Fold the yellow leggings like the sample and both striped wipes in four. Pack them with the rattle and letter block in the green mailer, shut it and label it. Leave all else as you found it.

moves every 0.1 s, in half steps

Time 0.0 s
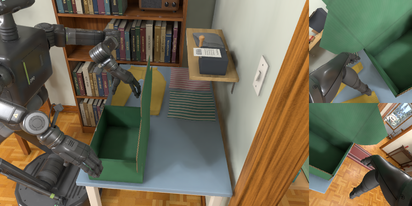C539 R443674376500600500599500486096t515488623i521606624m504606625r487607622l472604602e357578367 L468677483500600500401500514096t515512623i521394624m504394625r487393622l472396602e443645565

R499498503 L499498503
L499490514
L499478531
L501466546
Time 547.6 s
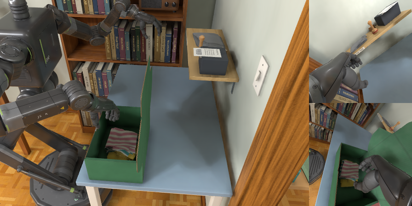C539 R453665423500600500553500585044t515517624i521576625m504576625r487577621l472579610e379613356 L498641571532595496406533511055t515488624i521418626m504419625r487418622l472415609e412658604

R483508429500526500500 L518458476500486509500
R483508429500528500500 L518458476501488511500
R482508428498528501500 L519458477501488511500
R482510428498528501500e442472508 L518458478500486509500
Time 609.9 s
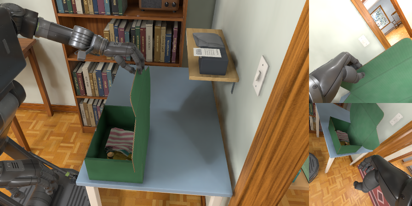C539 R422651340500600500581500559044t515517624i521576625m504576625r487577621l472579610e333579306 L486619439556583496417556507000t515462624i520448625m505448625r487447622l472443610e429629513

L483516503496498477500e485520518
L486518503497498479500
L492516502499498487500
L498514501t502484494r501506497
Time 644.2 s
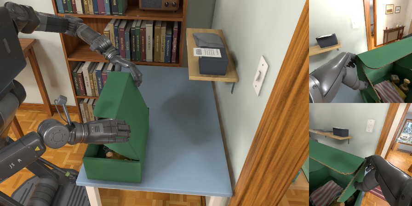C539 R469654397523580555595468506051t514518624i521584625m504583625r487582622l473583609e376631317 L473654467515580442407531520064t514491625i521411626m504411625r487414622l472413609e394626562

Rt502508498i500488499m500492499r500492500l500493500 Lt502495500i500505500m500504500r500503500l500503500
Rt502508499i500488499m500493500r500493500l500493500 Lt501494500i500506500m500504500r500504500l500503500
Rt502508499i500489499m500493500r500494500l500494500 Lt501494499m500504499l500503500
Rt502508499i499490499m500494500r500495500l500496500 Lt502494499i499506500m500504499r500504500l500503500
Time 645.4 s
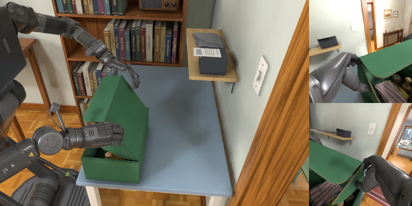C539 R465658397528579554591461510039t514520624i521574625m504573625r487569621l472571609e371633316 L469658468521578441411540521080t513502624i521406626m504407625r487407622l472405607e389630562

R488516502501500490500t501499500 L487514501498500492500t504502500
R488516502501500490500t501495501i500503501m500504501r500505501l500505501 L487516501498500492500t503501500
R488516502501500490500t501488501i500511501m500512501r500515501l500512501 L487514501497500490500t503500500
R488516502500498491500t502483500i500517500m500517500r500522500l500519499 L489516501497500490500t503499500
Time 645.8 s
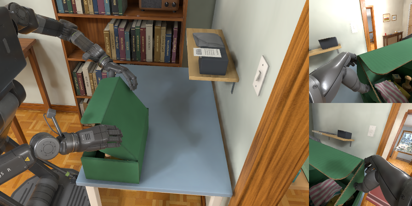C539 R462661397533577555589455510056t513511625i521583627m504582626r487579623l472580610e367636316 L467661468526576440413545520081t516503624i521406626m504407625r487407622l472405607e384633562

R488516502500498493500t502485500i500515499m500514500r500518499l500518497 L491516500498500492500t502498501
R489516501500500491500t502489499i500510498m500508499r500511499 L491516500500500491500
R491516500500500491500t502493499i500504499 L491518500500500491500t501498501i500501500
R491516500501500490500i499500500 L491518500498500492500t500498500i500501500r500501500l500501500
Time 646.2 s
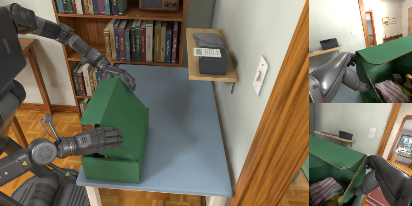C539 R460665398537575555586450511082t514498624i521595625m504593625r487594622l472595607e363639317 L466664468530573439416551520081t516501625i521405625m504406625r487407622l472405607e380638561

R493516500502500492500t502498500i500498501 L491518500498500492500t499492500i500504500m500503500r500504500l500504502
R494518501502500492500 L491520500498500492500t499486501i500507501m500505500
R494516501500498491500t502501500i500499500 L493520500498502492500t500484501i499509501
R494516501500498491500t502502501 L493522500499502494500t501492501i499505501
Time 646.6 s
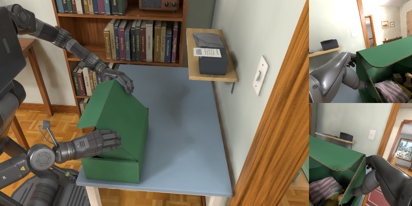C539 R459667398540573556583445511083t515496624i521593626m504594625r487594622l472595607e359643319 L464667468533571438419556520068t514491625i521408626m504408625r487410622l472409609e375642560

R494516501500500493500t502503501 L494520501499500494500t501498499i500505500m500504500r500504500l501503501
R496510500501500495500t501504501 L496516500500500496500t501503499i500503500m500503500
R500504500t501505501 Lt501504499i500502500m500502500
Lt501504500
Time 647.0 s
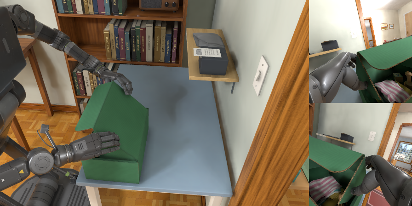C539 R458670398543571556581442511080t516498624i521593625m504594625r487594622l472595607e356645321 L463669468536569437422559520068t514492624i521409626m504409625r487414622l473412610e373645558

Rt501504500 Lt502504500i500501500
hold
Rt500503500 Lt502503500i500501500
Rt500503500 Lm500501500
Lt501502500i499500500
R503500501 Lt501502500
hold
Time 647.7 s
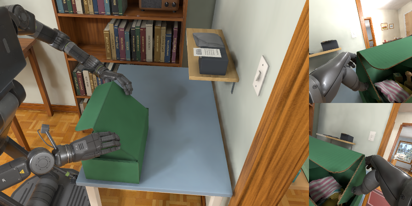C539 R459670398543571556581442511078t515501624i521593625m504594625r487594622l472595607e357645321 L463669468536569437422559520073t514496624i521407625m504408625r487414622l473412610e373645558

Li500501500
Rt501501501
hold
R498500501498500501500t501502501i500499500m500499500r500499500 L500502500503500501500r500499500l499498499
R497500499495500503500t501502500 L498504501507504500500t501501500m500501500r500497500l500497499
R496502500491500505500t501500500l500499500 L498504501512506500500r500495500l500496499
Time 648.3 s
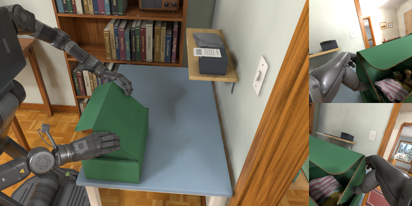C539 R458670398542573554581443513076t515502625i521593625m504593625r487593622l472595607e357645321 L463670468535571439422558523075t514497624i521407625m504407625r487412622l472410609e373644559

R496502500489500504500t500505500i500496500m500498500 L499504503512508500500i500502500l500496499
R496502500489500504500t501511500i500493500m500496500r500499500l500499500 L498504504512508500500t501496500i500503500r500502500l500503501
R495502499489500504500t501514500i500492500m500495500r500494500l500495502e512484489 L498502504513508499500t502490501i500506501m500503501
R495502499490496506500t501508500i500495500m500498500r500494500 L497502502514510501500t502485500i500509501m500504500
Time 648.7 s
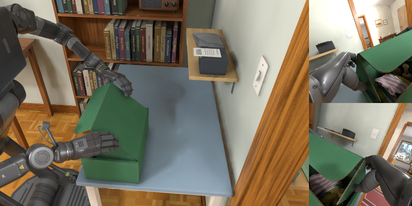C539 R457671397540578549583447517063t514511625i521589625m504589625r487590622l472591608e359642319 L463671469532576443424556532068t514492625i521409625m504409625r487413622l472411609e377638562

R495502499492492509500t501505500i500493500m500495500r500491500l500492501 L498500501512512505500t502490500i500507501
R498500497493490511500t501502500i500495500m500496500l500497500 L499500503512512509500t501495500
R498500497493488511500t501497500i500499500m500499500r500499500l500501500 L500502504510512510500t501503500i500502500r500499500l500499499
R497500495491488512500t501492500i500504500m500504500r500506500l501504500 L499502505512512509500t501508500i500499500m500499501r500498500l500497499
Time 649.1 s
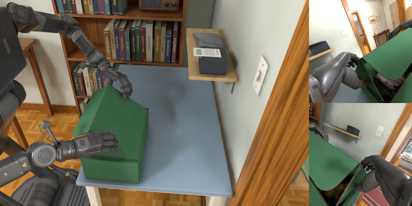C539 R456671397531583547585454526061t514511625i521587625m504586625r487584622l472588609e364634315 L462671470523582447424549543061t515487625i521411626m504411625r487413622l472412609e385628565

R497500495491488512500t501491499i500505500m500505500r500508500l501504499 L499502505512512509500t500510500r500497500
R497500495492490509500t502492499i500504500m500504500r500506500l500504499 L497500506512510509500
R496502498493494508500t501496500i500503500 L496502505510506510500i499501500
R495502499493498508500t500498500m500501500r500502500l499504499 L495504503509502508500l500499500e523464500
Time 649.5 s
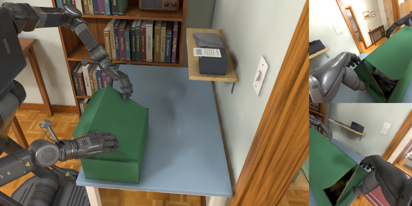C539 R456672396523587544586461533075t515502624i521592625m504591625r487591622l473591609e370626312 L462671471516586451424542550072t515495625i521408626m505409626r487410622l472409608e392617567

R496502500493500508500r500501500 L494506501508500507500
R496500500495500507500m500501500l500502499 L495504503508500507500m499501500
R497502502495500507500i500499500 L494504501507500508500i500503500m499501500
R496502500496500505500 L496504500507500508500m499502499
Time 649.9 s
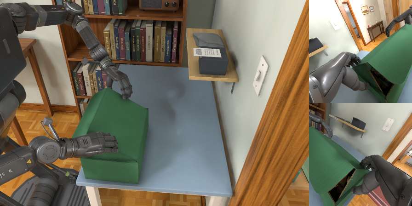C539 R455673396518590541588467534076t515502624i521593625m504592625r487592622l472594607e371625312 L461672472512589456423536552072t515496625i521408625m504409626r487410622l472409609e395613566

R498500501497498502500 Li500504500
R498498501
hold
Rl500499500 Li500504500
Lm500502500
Rl500501500
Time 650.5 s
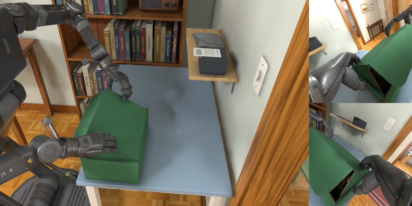C539 R454673396517590539588468536076t515502624i521592625m504592625r487592622l472594607e372624312 L461673471511590457422534552071t515496625i521410625m504410625r487410622l472409609e396612566

Rl500501500 Li499504500
hold
R496496500500502500500t500497500i500502500m500502500r500503500l500501499
R483482503499506503500i500503500m500503500l500502499
R471470505499508505500i500502500m500502500l500501500 Li500504501m501501501
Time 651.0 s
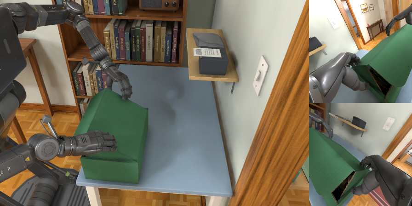C539 R453671396517591539589469534080t515499624i521594625m504594625r487595622l472596607e371625311 L461673471511590457422534553071t515496625i521410625m504410625r487410622l472409609e396612566

R465460506497510506500t500496500i500504500m500504500r500504500l500504499
R463462507495512507500t500498500i500502500m500502500r500503500l500502499
R467468510495512512500t500495500i500505500m500505500r500505500l500504498
R469472511494514517500t500498500i500502500m500502500r500502500l500503499
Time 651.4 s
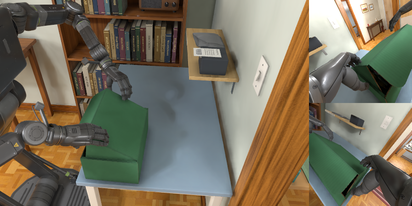C539 R446665397514593535593476527089t515495624i521599625m504599625r487599622l472598606e369623310 L460673471511590457422534552071t515496625i521410626m504410626r487410622l472409609e395612566

R474474510491516521500t500496500i500504500m500505500r500504500l500505497 Lm500501500
R476478514490514519500
R487486530491510512500
R498494545493506504500l500499501
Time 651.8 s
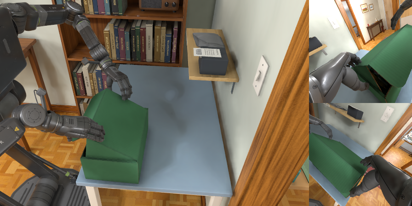C539 R442661401506596528597488519096t515492624i521602625m504602625r487602622l472601603e374625313 L460673471511590457422534552071t515496625i521410626m504410626r487410622l472409609e395612566

R504498555493506500500
R505500557493504500500l500499501
R506500559493504500500l500501500e561536555 Li500503500
R507502556493504500500m500499500e560530556
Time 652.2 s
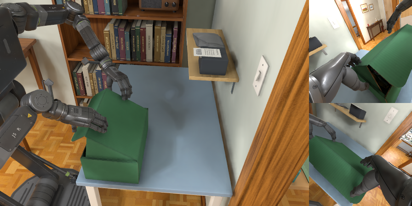C539 R443662412507597524598488517096t515491624i521602625m504602625r487602622l472600605e386633322 L460673472511590457422534552071t515496625i521410626m504410626r487410622l472409609e395612566

R507500556493504500500
R506500552494504501500t500502500i500498500r500499500 Lm499501499
R504502539t500501500i500499500
R502506524499502503500t500501500i500499500r500499500l499500500
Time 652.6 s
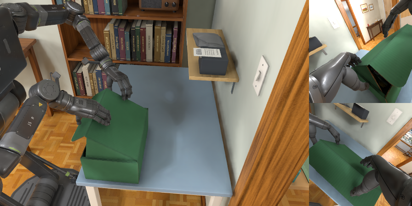C539 R444662421507598520598490515093t515493624i521601625m504602625r487602622l473600605e395638333 L461673472510590457422534552071t515496625i521410625m504411625r487410622l472409609e395612566

R502508515m500499500
R503510514500500504500t500501500r500498500
R502508515t500506501i500497501m500498500l500501499
R502508512500500504500t500501500i500499500 Lm500500501
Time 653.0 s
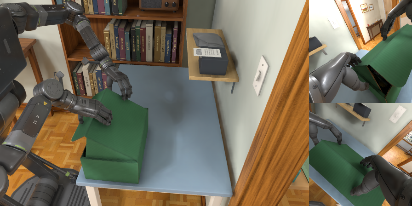C539 R445664424505598520599492515089t515496625i521599626m504600625r487600622l472597606e397640336 L461673472511590457422534552070t515496625i521410625m503411625r487410622l472409609e395612566

R502504508 Lm501500501
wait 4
Li500502500
R496498498
R495498496
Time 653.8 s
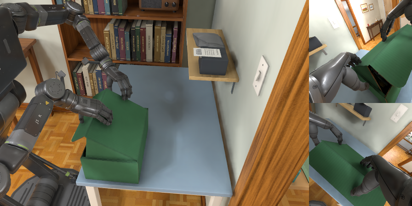C539 R445665425504598520599493515090t515494624i521599625m504600625r487600622l473596606e398640338 L461673472510590457422534552071t515496625i521411625m504410626r487410622l472409609e395612566

Li499502500
Lm500500499
hold
hold
L521490500505500504500t500501500i500501500r500499500
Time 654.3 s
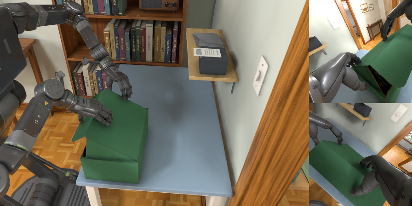C539 R445665425504598520599493515090t515494624i521599625m504600625r487600622l473596606e398640337 L460673472510590457422534552071t515496625i521411625m504410625r487410622l472409609e395612566

L544482500508500507500m500500501
L560476500512500509500
L560478496514500508500i500499500
L564482482513500506500
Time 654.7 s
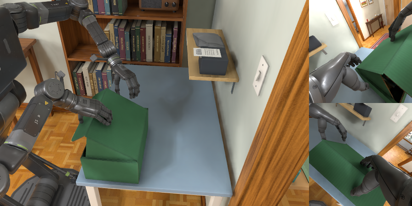C539 R445665425504598520599493515091t515494624i521599625m504600625r487600622l473596606e398640337 L470670472505593464420526555071t515497625i521411625m504410626r487409622l472409609e405603562

L565488469510498506500
L568492461510498506500i500499500
L568494459510498506500
L568494459510500506500
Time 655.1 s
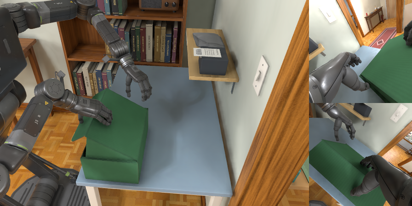C539 R445665425504598520599493515091t515494624i521599625m504600625r487600622l473596606e398640337 L484668466502596470419518555072t515497625i521410625m504410626r487409622l472409609e418599551

Rt500501501 L566496458510500506500
L554502453510500501500
L540512445509498500500
Rt500502500 L532520440511500499500
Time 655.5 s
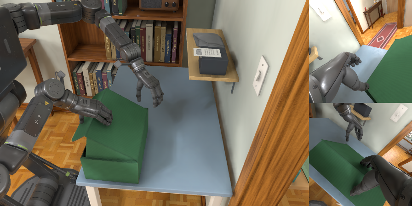C539 R445665425504598520599493515091t515494625i521599625m504600625r487600622l473596606e398640337 L495670457499597477418512556072t515497625i521410625m504410626r487409622l472409609e428599537

L532520438511500499500
L532520438509500500500e532510424
L532520438508500498500e529510421
Rt499501500 L531518441508500498500e524512422
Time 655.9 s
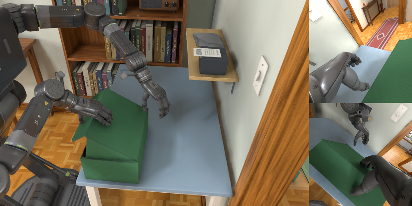C539 R445665425504598520599493515090t516494625i521599625m504600625r487600622l473596606e398640337 L501673446499598482419509557072t515497625i521410625m504410626r487409622l472409609e434601523

L528520440508500498500
L518522443506500499500
L504526447
L496528449
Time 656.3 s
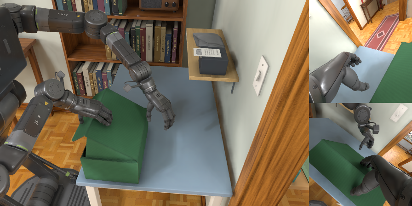C539 R445665425504598520599493515090t515495624i521599625m504600625r487600622l473596606e398640337 L506678435499599487419507558072t515497625i521410625m504410626r487409622l472409609e437605509

L494528448
L495528447
L495526450
L492520466
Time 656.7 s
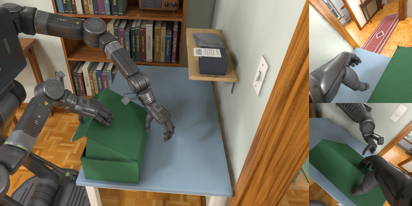C539 R445665424504598520599493515090t515495624i521599625m504600625r487600622l473596606e398640337 L505685423499599488419507558072t515497625i521410625m504410626r487409622l472409609e437610498

L489510481e501502481
L487506494e502494492
L488504495
Rt499500500 L492502498
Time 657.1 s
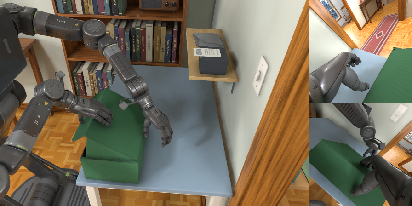C539 R445665424504598520599493515090t515495624i521599625m504600625r487600622l473596606e398640337 L503687420500599487419507558072t515497625i521410625m504410626r487409622l472409609e438610496

L495500499
hold
hold
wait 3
L498496504
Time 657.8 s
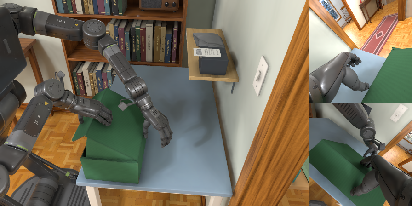C539 R445665424504598520599493515090t515494624i521599625m504600625r487600622l473596606e398640337 L503688420500599487419507558072t515497625i521410625m504410626r487409622l472409609e437610496

hold
hold
hold
R501502502500500496500
R501506502500500491500 L497500502
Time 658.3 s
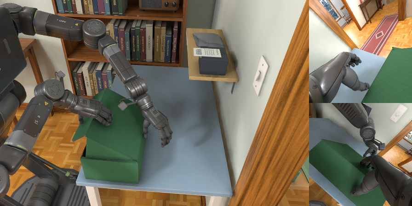C539 R445665424504598520599493515090t515494624i521599625m504600625r487600622l473596606e398640337 L503687420500599487419507558072t515497625i521410625m504410626r487409622l472409609e438610496

R503510501498500488500 L497502502
R504512500499500487500 L496504500
R505514501499500487500
R507514500499500489500
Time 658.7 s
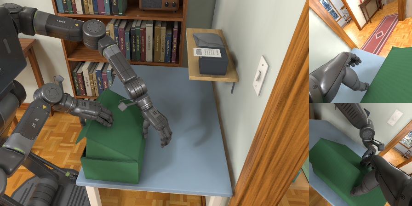C539 R446667424512597520598484515091t515494624i521599625m504599625r487600622l473596606e395642337 L502688420500599487419507558072t515497625i521410625m504410626r487409622l472409609e437610496

R509512500500500491500t499501500
R509512500500500491500
R512512500t499502500
R512512500499500494500
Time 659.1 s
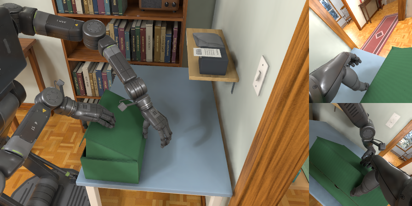C539 R448670424517597519597480515092t515493624i521599625m504599625r487600622l473596606e394644336 L502688420500599487419507558072t515497625i521410625m504410626r487409622l472409609e437610496

R513512499t499503500
R512512500t499504501
R512510500501500497500
R510508501t498505501
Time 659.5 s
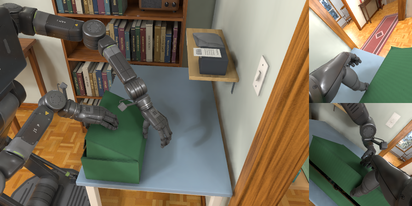C539 R451672424519596519596478515092t515492624i521599625m504599625r487600622l473596606e393644337 L502688420500599487419507558072t515497625i521410625m504410626r487409622l472409609e437610496

R504504500499500498500
R502502499499500498500t499506501
Lt501500499
Rt498506501
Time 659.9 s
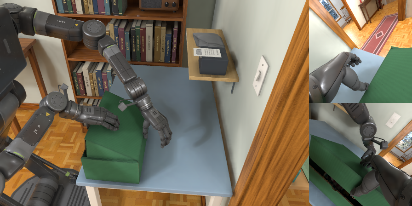C539 R452673424520596519596477515091t515493624i521599625m504599625r487600622l473596606e393644337 L502688420500599487419507558071t514496625i521410625m504410626r487409622l472409609e437610496

hold
R498502501500500496500t498505502 Lt501502500
R497506502498500492500t498505502
R492510502499500489500t498506501
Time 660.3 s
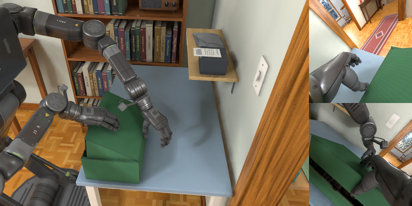C539 R452673424521596519596476515091t515493625i521599625m504599625r487600622l473596606e392645337 L502688420500599487419507558071t515496624i521410625m504410626r487409622l472409609e437610496

R490510503499500489500e492506498
R490510503498500492500t500504501i500497501m500498500r500496500l499500500e492504498 Lt501502500
R492510502496500493500t501505501i500495501m500497500r500494500l500498501
R490510503t501504501
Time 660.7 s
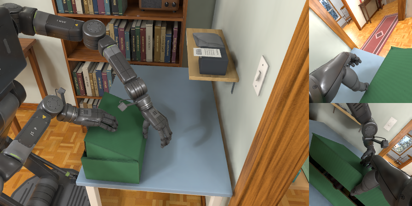C539 R451675424527595517594470515089t515495625i521599626m504599625r487596622l473594607e390646337 L503688420500599487419507558071t515496624i521410625m504410626r487409622l472409609e437610496

R490510503498500501500t500505501r500497500
R490508503499500505500t500505501i500495500m500497500r500499500 L497498502
R489508504497500511500i500495501
R490506503500500512500
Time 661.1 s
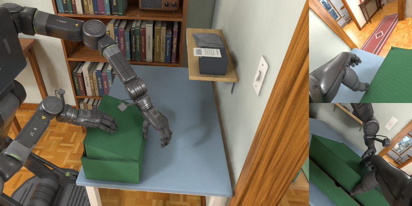C539 R449677424525596516595473515088t515496625i521598625m504599625r487595622l473594607e390647337 L502688420499599487419507558072t515497624i521410625m504410626r487409622l472409609e437610496

R495502503500500507500t499503501i500496501m500497501
R497500502t499502501i500497501
Rt499503501
Rt499506501i500496501
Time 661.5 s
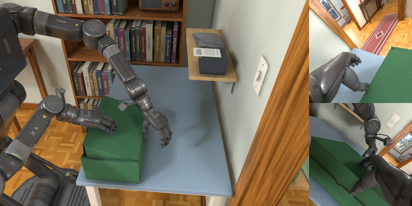C539 R449678424523596515596475515089t515495625i521598626m504599625r487595622l473594607e391647337 L502688420500599487419507558072t515497624i521410625m504410626r487409622l472409609e437610496

Lt501502501
R497502499500500507500
R496504498500500512500t498504501m500496500
R496504498498502517500 Lt501501500
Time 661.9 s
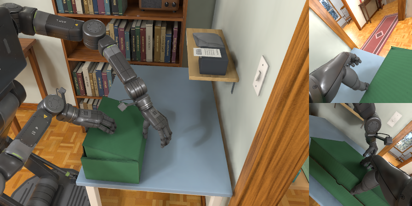C539 R449678424520597516596477515087t515497625i521598626m504600625r487595622l473594607e391646337 L502688420500599487419507558072t515497625i521410625m504410626r487409622l472409609e437610496

R496506500498502520500t500505501i500496500
R496506500495500519500t501506501i499495500r500499500 Lt501501499
R496508500493500520500t501507501
R496508500493500520500t500507501i500496501m500494501r500499500
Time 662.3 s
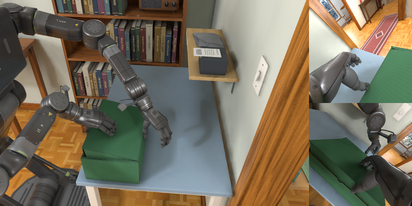C539 R448679424508599513598490515083t515500626i521595626m504601625r487594622l473594607e394645339 L502688420500599487419507558071t516496625i521410625m504410626r487409622l472409609e437610496

R497508502495500519500t500507501i500496501m500493501r500498500
R497508502496500516500t500503500i500498500m500494500r500499500 Lt500502499
R497510502495500515500t499501500i500499500r500499500
R497510502496500514500r500499500
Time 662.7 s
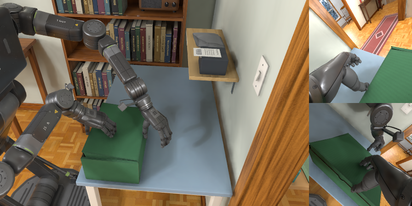C539 R447680424499599510599499515080t516502626i521592626m504601625r487593622l473594607e397645341 L502688420500599487419507558071t515496624i521410625m504410626r487409622l472409609e437610496

R498508501497500511500t499499500i500501500l500499501 Lt500502500
R498504501498500508500t500497499i500504500m500498501r500507500l499505498
R498504501497500506500t500493498i500507499m500500501r500508500 Lt500502500
Lt500502500
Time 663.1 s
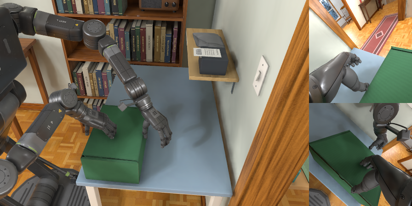C539 R447682424493599508599506515084t515499625i521597626m505599625r487598622l472598606e399644343 L502688420499599487419507558072t515497624i521410625m504410626r487409622l472409609e437610496

Rm499500501
Rm499500501
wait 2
R498502501
R500504500 Lt500501501
